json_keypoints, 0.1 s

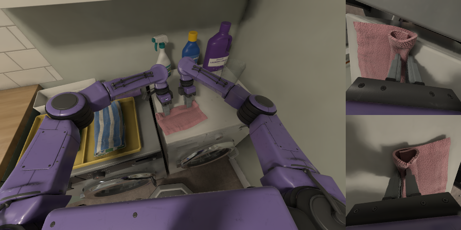R 567 -132 20, -27 -9 -96, -90 -32 28, 15. L 524 -7 19, -26 -10 -96, 90 33 -28, 15. Base. Head -5 55. Camera 122 -6 561, 57 -5 -82, -9 -100 0
{"right": {"points": [599.1, -120.6, 135.0, 582.8, -126.1, 15.0, 551.1, -137.3, 24.9]}, "left": {"points": [555.7, 5.1, 134.5, 540.1, -1.0, 14.4, 508.1, -12.6, 24.4]}, "base": [0.0, 0.0, 0.000], "head": [-0.090, 0.959]}

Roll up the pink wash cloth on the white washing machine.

{"right": {"points": [598.6, -121.5, 133.8, 575.4, -129.0, 15.5, 551.1, -137.6, 23.9]}, "left": {"points": [555.1, 4.2, 133.3, 532.7, -4.0, 14.9, 508.1, -12.8, 23.3]}}
